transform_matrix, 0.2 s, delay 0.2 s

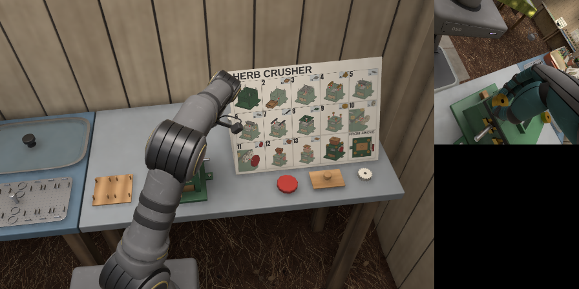R 409 -107 147, 2 -1 -100, -40 92 -1, 17, tips 13 23 104, 17 54 105, 4 53 105. Base. Camera -266 -168 956, 66 0 -75, -6 -100 -5
matrix: -0.917 -0.399 0.018 0.409 -0.399 0.917 -0.006 -0.107 -0.014 -0.013 -1.000 0.147; gripper: 0.017; thumb: 0.013 0.023 0.104; index: 0.017 0.054 0.105; middle: 0.004 0.053 0.105
base: 0.000 0.000 0.000

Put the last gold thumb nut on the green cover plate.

matrix: -0.956 -0.292 0.017 0.410 -0.292 0.956 -0.007 -0.108 -0.014 -0.011 -1.000 0.142; gripper: 0.003; thumb: 0.014 0.038 0.100; index: 0.017 0.045 0.102; middle: 0.004 0.047 0.103
